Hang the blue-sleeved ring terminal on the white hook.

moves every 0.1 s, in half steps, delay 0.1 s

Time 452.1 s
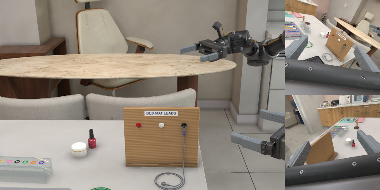C521 R542582571414507449448494585110e633605656 L555586431432507573572487568110e651619376

hold
B500500495
B500500483
B500500466
R502500504 L500500504 B500500451
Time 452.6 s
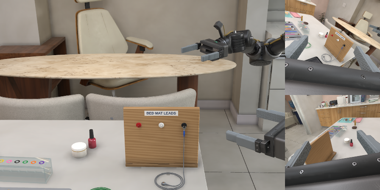C521 R544582575413507452451494587110e635605657 L552586435435507575574487566110e648619377

L499498506 B500500441
R502500504 L499498506 B500500435
B500500432
B500500435
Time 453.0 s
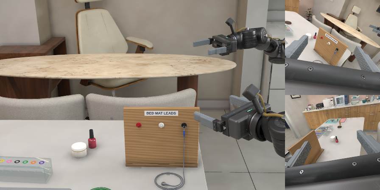C521 R558582600405507468468494595110e661605663 L540586461450507586585487551110e625619385

B500500441
L500500498 B500500453
B500500470
B500500486
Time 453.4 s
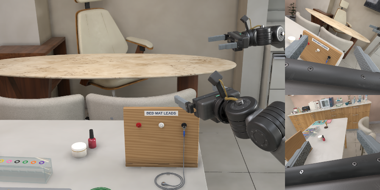C521 R573582619402507484484495598110e687605664 L533586485464507593592487536110e603619397

R497500494 L501502494
R496500496
L500500498
hold
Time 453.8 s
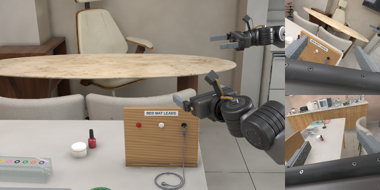C521 R574582620401507485485494599110e691606664 L533586486465507594593487535110e600619399

hold
hold
hold
L497520508494506501460
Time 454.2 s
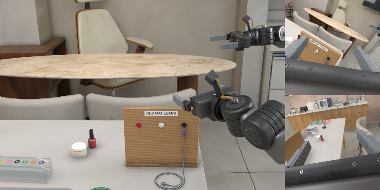C521 R574582620401507485485494599110e691605664 L533586486465507594593487535110e600619399

L496544518486514502460
L491568525478520502460
L489582527474524501460
L489590527472526503460
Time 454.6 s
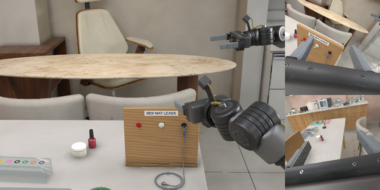C521 R574582620401507485485494599110e691605664 L532596490475517595596492527078e597616399

L491590529472526503460
L491588531470526503468e445464522
L490588537470528503500e441458528
L492578539472526503500e440456532
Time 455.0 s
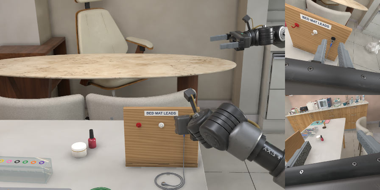C521 R574582620401507485485494599110e690606664 L530614496493535593600498509024e587611403

L494566540475522503500e448464537
L496548536480516502500e456468531
L497532530486510500500e465472524
L498514518492506501500
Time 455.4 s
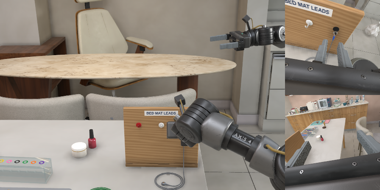C521 R574582620401507485485494599110e691606664 L528626504505549587600500494024e577603410

L499504506
hold
hold
hold
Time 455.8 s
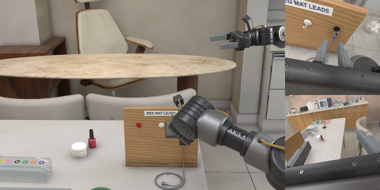C521 R574582620401507485485494599110e691606664 L528628506506551586600500492024e574601412

L504508515
L509518529500498500500
L512524540
L508522539
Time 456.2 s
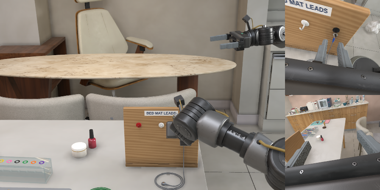C521 R574582620401507485485494599110e691606664 L529630509506551586600500493024e574602413

L505518531
L502512520
L501506508
hold
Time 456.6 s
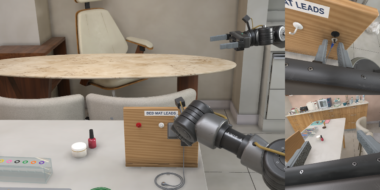C521 R574582620401507485485494599110e691605664 L530633515506551586600500493024e574605417

L500500500
L500498500498498500476
hold
L500500500500500500500
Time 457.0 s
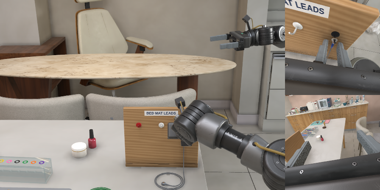C521 R574582620401507485485494599110e691605664 L530633515505552585600500494014e574605417

hold
hold
hold
L500498498494500499500
L501498494486500500500
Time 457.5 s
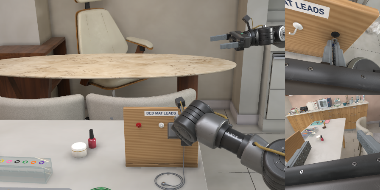C521 R574582620401507485485494599110e691606664 L530633515505551586600500494004e574605417

L499496492480500502500
L499498490478500502500e477464504
L499498488476500501500e474454501
L499498488476500501500e474448501
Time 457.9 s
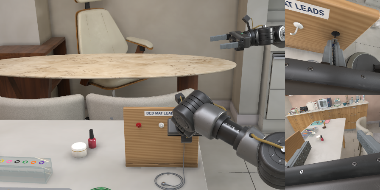C521 R574582620401507485485494599110e691606664 L530633514505561579600500494004e571601418

L499496488476500501500e473448505
L501496490476500501500e473446509
L501496490474500501500e472444513
L499494490474500501500e474446517
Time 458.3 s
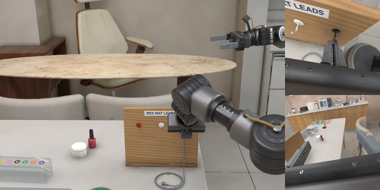C521 R574582620401507485485494599110e691606664 L530632511504574567600500494004e566590419

L499492492476500501500e476444518
L499492492478500502500e476442520
L501490492484500500500e485456512
L501490494e494474503
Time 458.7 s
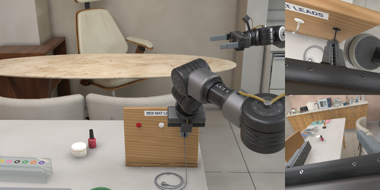C521 R574582620401507485485494599110e691606664 L530631510503584554600500494004e561579422

L501490494e498484496
L501490494e499482494
L499490494e501480490
L498490496e501482492
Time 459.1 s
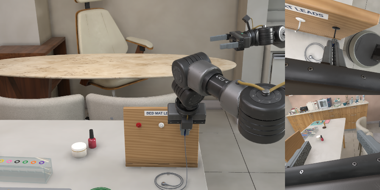C521 R574582620401507485485494599110e691606664 L530629508503586551600500494004e560574422

L494488495e498480496
L489486495e498478498
L468486495e493474509
L452490497e490476521
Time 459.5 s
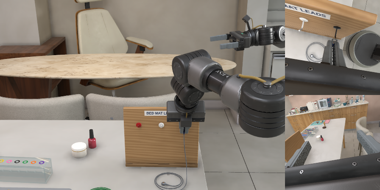C521 R574582620401507485485494599110e691605664 L529627507503586551600500494004e560570421

L441494502
L441500504
L447504506
L455510505
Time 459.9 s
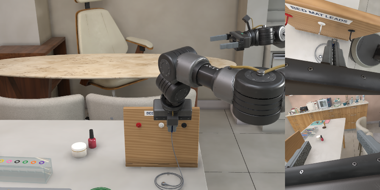C521 R574582620401507485485494599110e691606664 L518625508504586551600500494004e557566427

L469510507
L483510506
L494508503
hold
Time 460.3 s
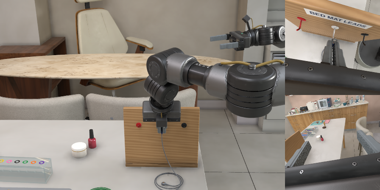C521 R574582620401507485485494599110e691605664 L511627509503586551600500494004e555565433

hold
hold
L500502502
L500506504
L501510506
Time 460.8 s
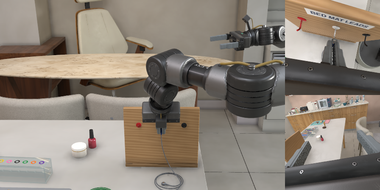C521 R574582620401507485485494599110e691605664 L511628509503586551600500494004e555566433

L501510506
L500508504
L500508504502500500500
L502508504510500499500
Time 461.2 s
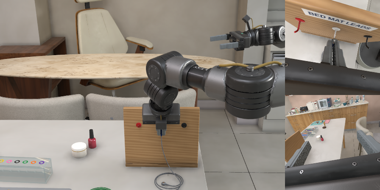C521 R574582620401507485485494599110e691605664 L511630510503586551600500494004e555567434

L501508506520500498500
L499506506524500499500
L499506508526500499500
L501504510526500499500
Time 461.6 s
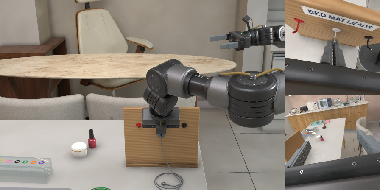C521 R574582620401507485485494599110e691605664 L511632512504580560600500494004e556571431

L503504510526500499500
L501502510524500499500
L501502510524500499500
L501502512524500499500
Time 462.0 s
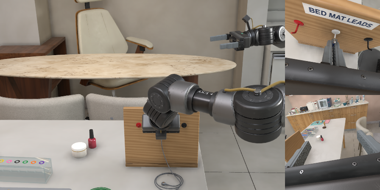C521 R574582620401507485485494599110e691605664 L511632514505568573600500494004e559578426

L501502510524500501500
L501502508522500500500
L499502508518500500500
hold
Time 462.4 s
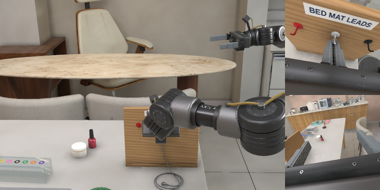C521 R574582620401507485485494599110e691605664 L512633516505555583600500493004e561584424

hold
hold
L502500500500500500526
hold
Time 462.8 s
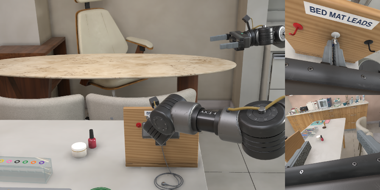C521 R574582620401507485485494599110e691605664 L512633516506552585600500493004e562586424

hold
hold
L500498498
L500490486496500500500
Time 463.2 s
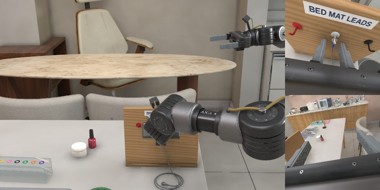C521 R574582620401507485485494599110e691606664 L512633516506552585600500493030e562586424

L497478470492500501500
L498458445484500500500
L498442427478500500500
L497428419474500501500
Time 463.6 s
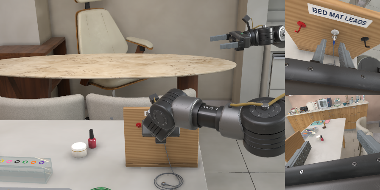C521 R574582620401507485485494599110e691606664 L511629511505556582600500493030e562581421

L496426423474500501500
L497436437478500502500
L497452455484500500500
L499476476
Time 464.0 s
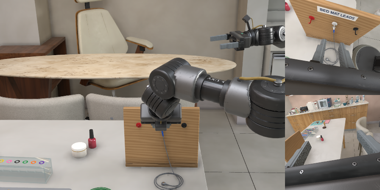C521 R574582620401507485485494599110e691606664 L510615496504569572600500494030e562567415

hold
hold
hold
L502498500
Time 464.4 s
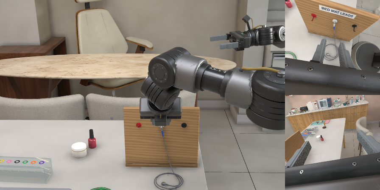C521 R574582620401507485485494599110e691606664 L510612493504572570600500494030e562563414

hold
hold
hold
hold
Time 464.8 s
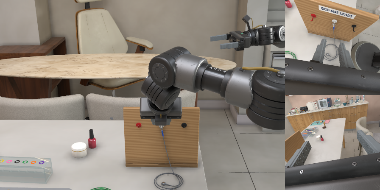C521 R574582620401507485485494599110e691605664 L510612493504572570600500494030e562563414

hold
hold
hold
hold
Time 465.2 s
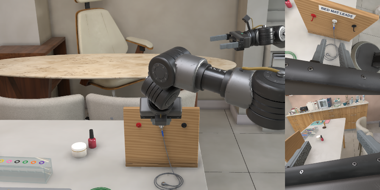C521 R574582620401507485485494599110e691605664 L510612493504572570600500494030e562563414

hold
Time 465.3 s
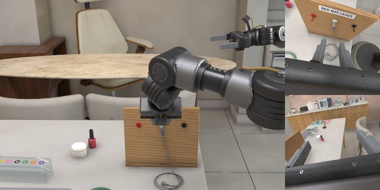C521 R574582620401507485485494599110e691605664 L510612493504572570600500494030e562563414

hold
hold
hold
hold
hold
L500500500
done
